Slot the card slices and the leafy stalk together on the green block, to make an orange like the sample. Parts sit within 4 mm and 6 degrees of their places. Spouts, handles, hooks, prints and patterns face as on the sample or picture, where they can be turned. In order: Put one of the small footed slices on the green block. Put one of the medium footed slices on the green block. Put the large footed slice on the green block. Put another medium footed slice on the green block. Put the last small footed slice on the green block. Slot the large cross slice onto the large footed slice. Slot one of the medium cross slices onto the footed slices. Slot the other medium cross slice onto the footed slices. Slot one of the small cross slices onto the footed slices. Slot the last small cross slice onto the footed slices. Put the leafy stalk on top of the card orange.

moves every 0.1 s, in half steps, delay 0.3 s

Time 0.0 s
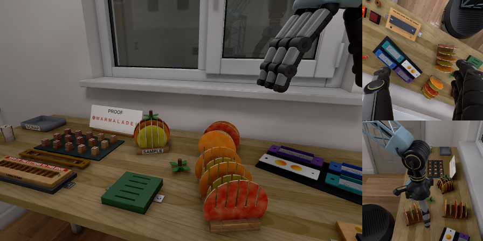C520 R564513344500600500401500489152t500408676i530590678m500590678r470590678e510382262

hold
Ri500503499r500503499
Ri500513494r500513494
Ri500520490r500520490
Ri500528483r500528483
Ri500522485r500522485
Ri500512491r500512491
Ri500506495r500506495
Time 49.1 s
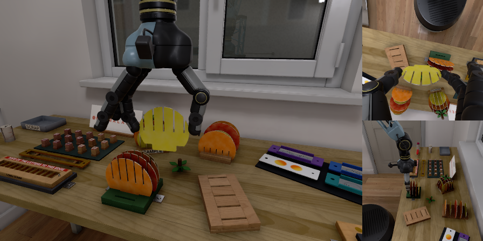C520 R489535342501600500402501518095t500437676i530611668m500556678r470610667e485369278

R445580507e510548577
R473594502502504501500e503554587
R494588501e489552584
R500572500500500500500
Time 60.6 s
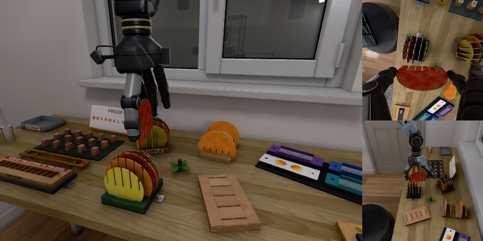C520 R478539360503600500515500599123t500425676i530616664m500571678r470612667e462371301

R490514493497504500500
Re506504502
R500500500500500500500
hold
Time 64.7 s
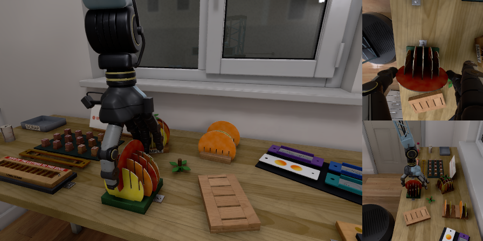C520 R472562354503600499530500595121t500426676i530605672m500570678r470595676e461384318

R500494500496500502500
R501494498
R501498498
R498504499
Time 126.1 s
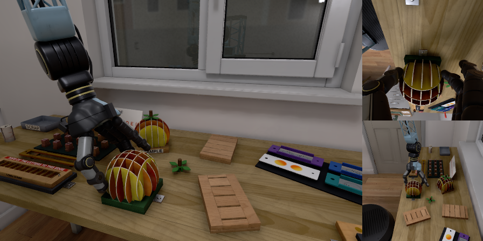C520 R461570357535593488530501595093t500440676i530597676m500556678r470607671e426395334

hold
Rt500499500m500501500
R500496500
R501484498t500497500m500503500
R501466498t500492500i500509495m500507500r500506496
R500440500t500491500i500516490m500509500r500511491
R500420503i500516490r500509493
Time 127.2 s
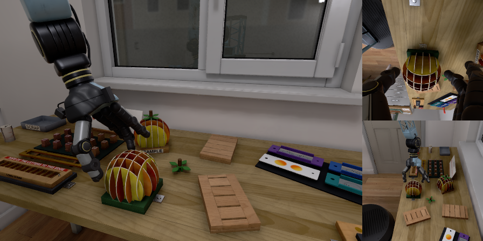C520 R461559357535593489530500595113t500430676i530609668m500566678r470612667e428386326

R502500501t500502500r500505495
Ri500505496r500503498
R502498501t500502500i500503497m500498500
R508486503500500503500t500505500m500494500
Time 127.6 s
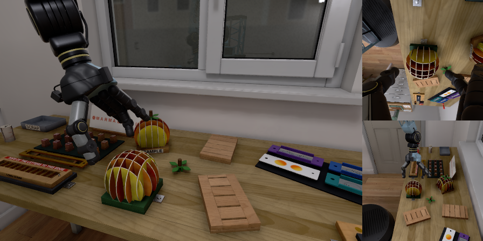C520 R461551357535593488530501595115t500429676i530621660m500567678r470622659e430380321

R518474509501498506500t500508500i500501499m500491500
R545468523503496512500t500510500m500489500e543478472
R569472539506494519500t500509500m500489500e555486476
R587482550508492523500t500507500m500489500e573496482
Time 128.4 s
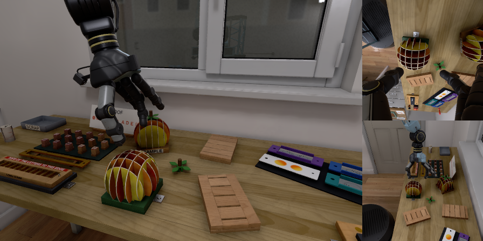C520 R473544365524597492525502597088t500441676i530625657m500552678r470625657e442377315

R572566541507492520500t500510500m500488500e612566521
R548578526506494515500t500511500m500488500
R528576516504498508500t500512500m500495500
R510560507t500512500m500495500
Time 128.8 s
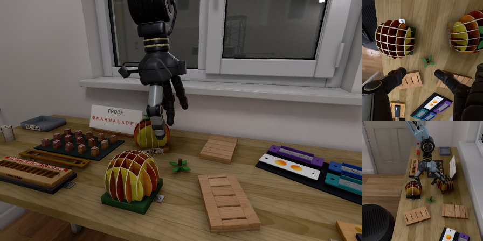C520 R492548376507600497518501598067t500448676i530625657m500539678r470625657e463384317

R500542503502500501500t500512500
R500522500t500501500
Rt500504499i500497503m500492498r500497502
Rt500503500i500499500m500499500r500500501
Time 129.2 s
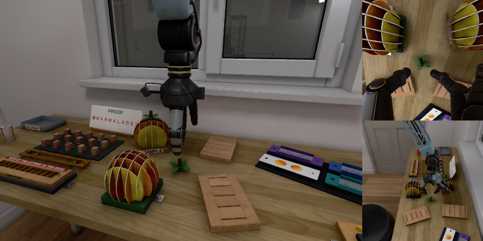C520 R500563380500600499515501599045t500461676i530625657m500529678r470625657e477396322

Rt500506500m500501501r500501499
R500500500t500505500i500501499
R500512500t500503499i500503498m500496499r500500501
R500526497t500502500i500505496m500501500r500501500
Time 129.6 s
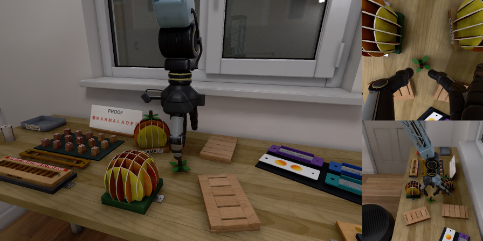C520 R500566380500600500515500599034t500466676i530624658m500523677r470623658e478398323

R500538497
R500542497500498500500
R498534499
R498526499
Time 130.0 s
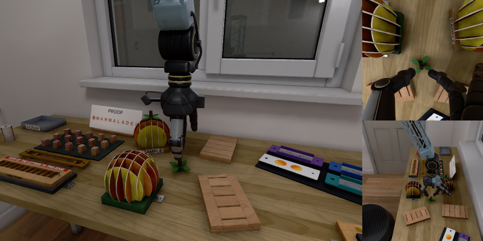C520 R500568380500600500515500599030t500471676i530623658m500524678r470625657e479400324

R500514500
hold
hold
Rt500501500m500499500
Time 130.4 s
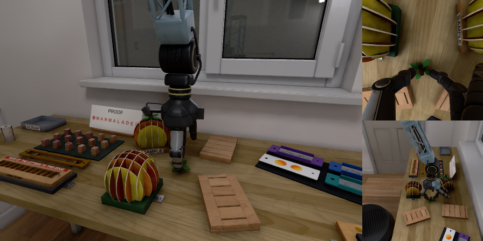C520 R499575379500600500514500599032t500471676i530623658m500526678r470623658e480405328

Rt500505500m500495500
hold
Rt500505500m500495500
Rt500505500m500495500
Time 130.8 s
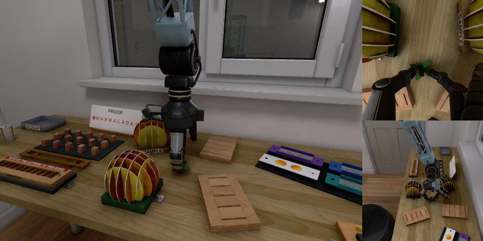C520 R500576379500600500514500599031t500471676i530623658m500526678r470623658e480405328

Rt500505500m500495500
Rt500505500m500495500
Rt500505500m500494500
Rt500505500m500495500
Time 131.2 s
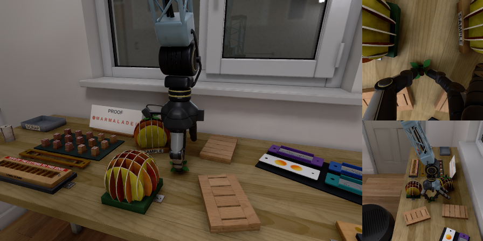C520 R500576379500600500514500599020t500477676i530623658m500520678r470623658e480405328

Rt500505500m500494500
Rt500501499i500501499m500497498r500501499
Rt500504498i500498501m500492496r500498501
Ri500494505r500494505
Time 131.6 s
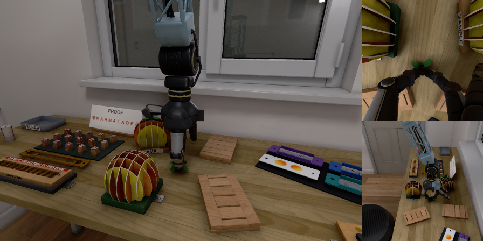C520 R500576379500600500514500599009t500482676i530623658m500515679r470623658e480405328

Rt500505498i500493506m500492497r500493506
Ri500495504r500495504
Ri500497502r500497502
Ri500497502r500497502
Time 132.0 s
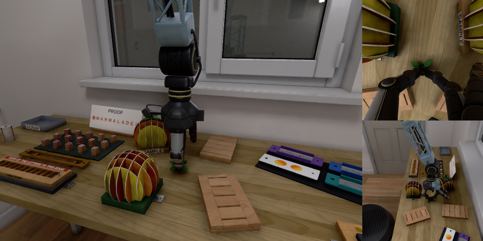C520 R500576379500600500514500599007t500483676i530618663m500513678r470618663e480405328

R500498500
R500490500i500496502r500497502
R500480500
R500464500i500496503r500496502
R500452500i500494503
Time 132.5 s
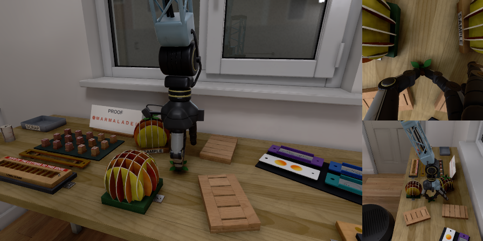C520 R500576379500600500514500599007t500483676i530612668m500513678r470612668e480405328

R500438500i500495503r500497502
R500426500i500499501r500495503
R495412496500502500500i500497501
R488402489500504500500i500499500r500498501
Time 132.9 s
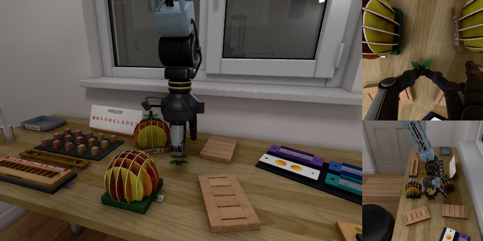C520 R500569379500600500514500599007t500483676i530607671m500513678r470607670e479401325

R475402476500510500500i500501499r500498500
R459410462498516499500i500498501r500499500
R441436446498522499500r500497501
R427462433498526499500
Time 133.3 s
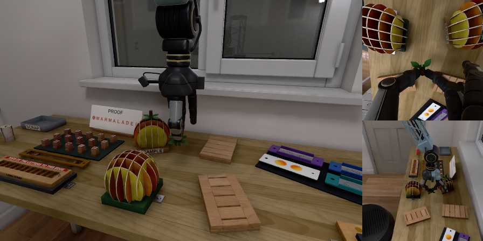C520 R499552378500600501516499599007t500483676i530602673m500513678r470603673e474388316

R422488427499528502500
R424504428500528500500
R434520438498524499500
R449532452498518499500
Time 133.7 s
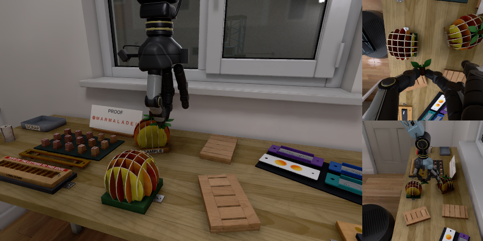C520 R487538368501600501530499595007t500483676i530601674m500513678r470601673e462374306

R469534472499512502500
R486530485499506502500
R496518495
hold
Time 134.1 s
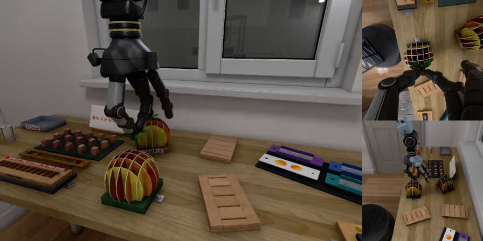C520 R474541355502600501546499589007t500483676i530600674m500513678r470600673e453370304

R498502499
hold
R500500500
hold
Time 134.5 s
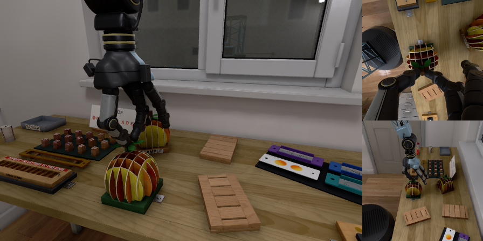C520 R472546353501600500548499588007t500483676i530600674m500513678r470600673e453372307

hold
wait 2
R498502503498500496500
R496506505498500493500
R494508505
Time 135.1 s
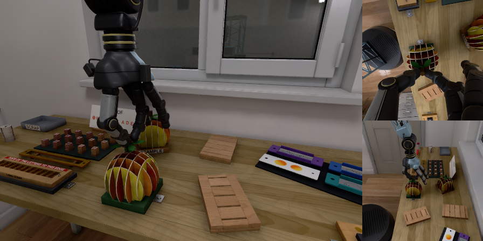C520 R472546353501600500548499588007t500483676i530600674m500513678r470600673e453372307

R499508502
R503512500
R501514498
R498512499
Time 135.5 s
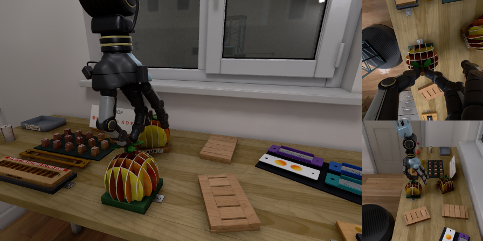C520 R471547354504600499548499588007t500483676i530600674m500513678r470600673e450373309

R500504500
hold
hold
R500504500
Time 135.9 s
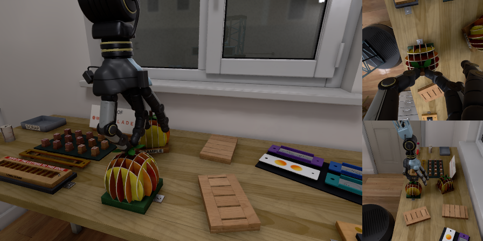C520 R471549354504600499548499588007t500483676i530600674m500513678r470600673e450375311

R500508500
R500510500
R500508500
hold
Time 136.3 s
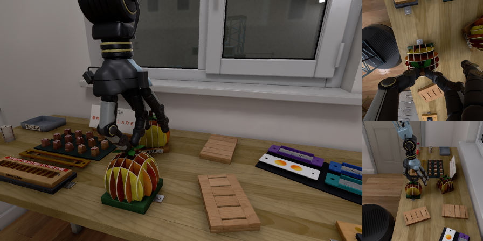C520 R471549354504600499548499588007t500483676i530600674m500513678r470600673e450375311

R500502500
hold
hold
hold
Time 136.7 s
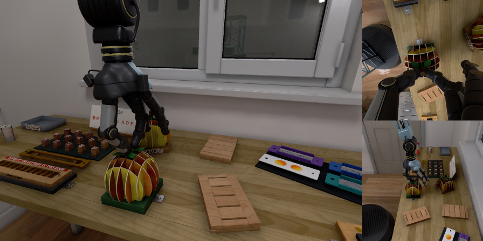C520 R471551354504600499548499588007t500483676i530600674m500513678r470600673e451376312

hold
R498502499
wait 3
R504500498500500503500
R507500498501500506500
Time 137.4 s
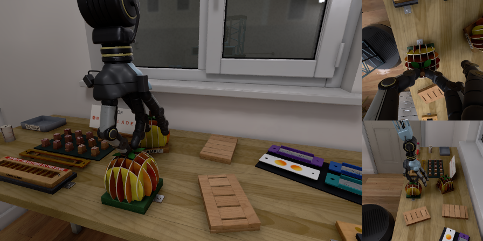C520 R471551354504600499548499588007t500483676i530600674m500513678r470600673e451376312

hold
hold
R499500502
hold
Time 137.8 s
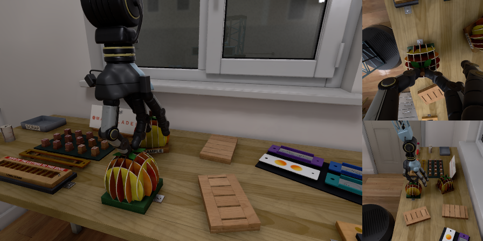C520 R472551353502600499548500588007t500483676i530600674m500513678r470600673e453376312

hold
Rt500505498m500494498
Rt500504499m500495499
Rt500501500m500498500
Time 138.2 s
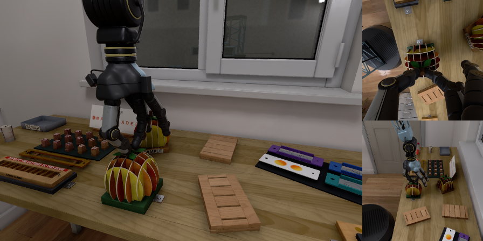C520 R472551353502600499548500588007t500483676i530600674m500513678r470600673e454376311

Rt500499500m500500499
Rm500500499
Rt500499500m500501500
Rt500499500m500501500
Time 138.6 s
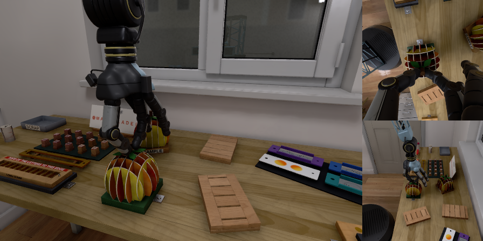C520 R472551354502600499548500588008t500483676i530600674m500514678r470600673e454376311

Rt500496500m500503500
Rt500493500i500508495m500509500r500508496
Rt500492500i500516490m500510500r500514491
Ri500516490m500507500r500516490
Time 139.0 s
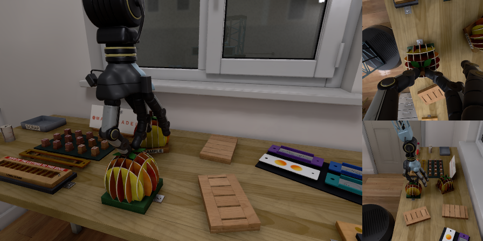C520 R472551354502600499548500588010t500481676i530600674m500515678r470600673e454376311

Rt500497500i500515490r500514490
Ri500510492r500510493
R500498500r500508494
R500488500i500504496
